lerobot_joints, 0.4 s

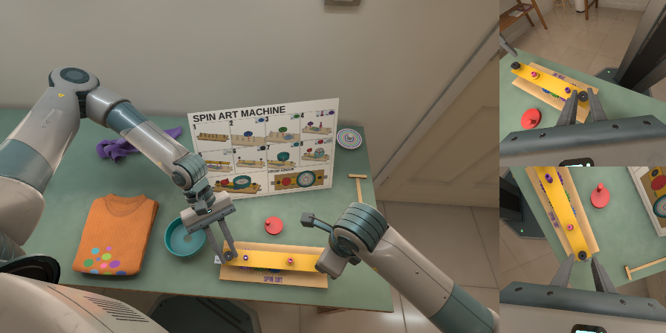R joints 61 48 -68 133 -104 102 -6, 441 -220 105, 0 1 -100, 100 -8 0, 43. L joints 78 39 -108 130 -89 40 -38, 327 6 72, -34 -58 -74, -86 50 0, 24. Torso joints 632. Base. Camera 217 -143 832, 43 27 -86, 52 -86 -2
{"right_j1.pos": 60.9, "right_j2.pos": 48.4, "right_j3.pos": -67.5, "right_j4.pos": 133.1, "right_j5.pos": -104.4, "right_j6.pos": 102.3, "right_j7.pos": -6.1, "right_grip.pos": 33, "left_j1.pos": 77.8, "left_j2.pos": 38.7, "left_j3.pos": -108.1, "left_j4.pos": 130.1, "left_j5.pos": -89.3, "left_j6.pos": 40.5, "left_j7.pos": -38.5, "left_grip.pos": 19, "t1.pos": 632.3, "forward.pos": 0.0, "left.pos": 0.0, "turn_left.pos": 0.0}

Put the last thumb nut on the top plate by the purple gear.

{"right_j1.pos": 60.9, "right_j2.pos": 48.4, "right_j3.pos": -67.5, "right_j4.pos": 133.1, "right_j5.pos": -104.4, "right_j6.pos": 102.3, "right_j7.pos": -6.1, "right_grip.pos": 33, "left_j1.pos": 77.6, "left_j2.pos": 38.6, "left_j3.pos": -108.2, "left_j4.pos": 129.9, "left_j5.pos": -89.5, "left_j6.pos": 40.4, "left_j7.pos": -38.5, "left_grip.pos": 33, "t1.pos": 632.0, "forward.pos": 0.0, "left.pos": 0.0, "turn_left.pos": 0.0}
